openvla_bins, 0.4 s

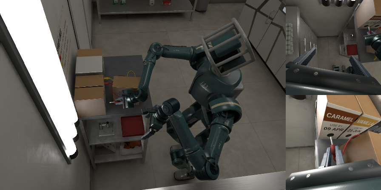R -156 41 1359, -70 18 69, -11 -98 15, 14. L 16 153 1068, -49 51 71, 14 -76 63, 110. Base. Camera 1178, 5 -63 -77

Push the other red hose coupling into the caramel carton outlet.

119 141 153 135 139 127 0 128 128 128 128 128 128 255 128 128 128
